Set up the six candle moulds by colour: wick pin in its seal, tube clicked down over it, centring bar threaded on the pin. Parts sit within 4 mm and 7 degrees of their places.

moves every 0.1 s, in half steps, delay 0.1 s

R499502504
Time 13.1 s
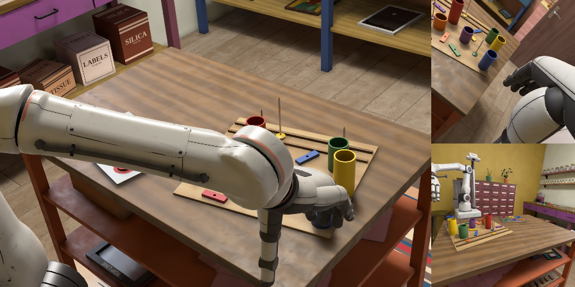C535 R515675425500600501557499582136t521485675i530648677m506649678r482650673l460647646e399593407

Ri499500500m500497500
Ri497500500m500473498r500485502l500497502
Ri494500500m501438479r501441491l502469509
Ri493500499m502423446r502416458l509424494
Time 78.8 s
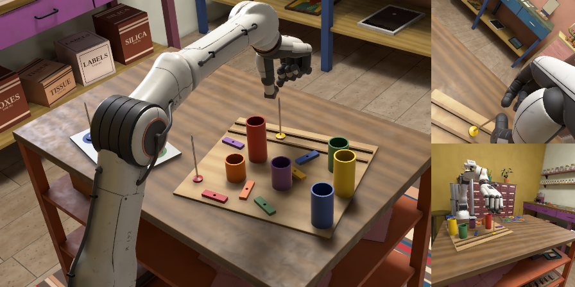C535 R521688569503600507550492586003t524549654i525585656m509562605r486557594l470555585e453629448

hold
hold
R499514504
R497528505
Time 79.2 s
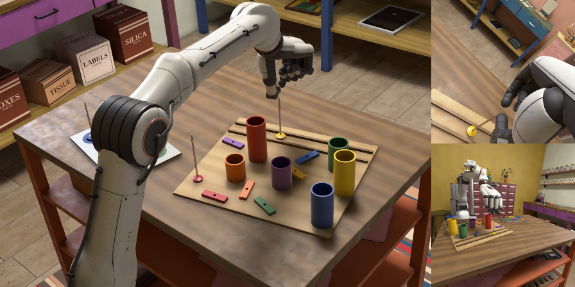C535 R522688569504600507550492586003t524549654i525585656m509562605r486557594l470555585e453629447

R497544505
R498548502
R498542502
R499528504
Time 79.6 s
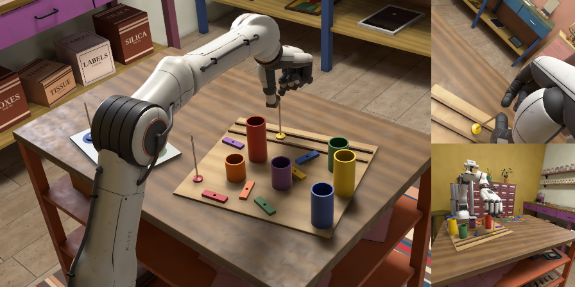C535 R521695569504600507550492586003t524549654i525585656m509562605r486557594l470555585e453629448

R499516504
hold
hold
hold
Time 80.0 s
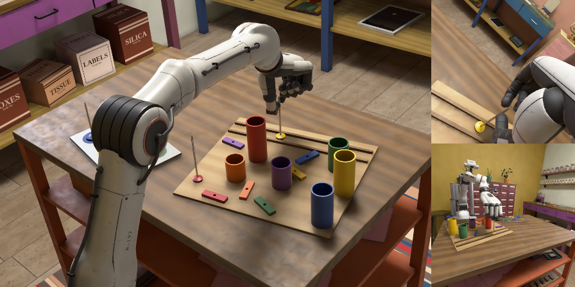C535 R521699569504600507550492586003t524549654i525585656m509562605r486557594l470555585e453629448

hold
R502504502t500503500i500498500
Rt500505500i500495500
hold
R499502504t500504500i500495500
Rt500503500i501495500
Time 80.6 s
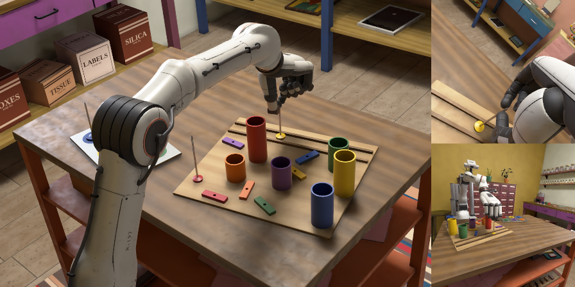C535 R521699569504600507550492586000t524553654i526581657m509561605r486557594l470555585e453629448

Rt500503500i501495500
Rt500503500i501495500
Rt500501499i500498499
Rt501504497i501495496m500500497r500500496l500501497
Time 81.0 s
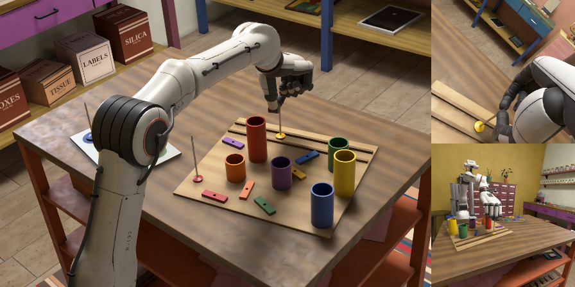C535 R521699569504600507550492586000t524555655i527577658m509562605r486557594l470555585e453629448

Rt501508495i501492494m500499495l501500496
Rr500500496l501501496
Rt501508496i501492496m500500495r500500496l501501496
Rm500500495r500500496
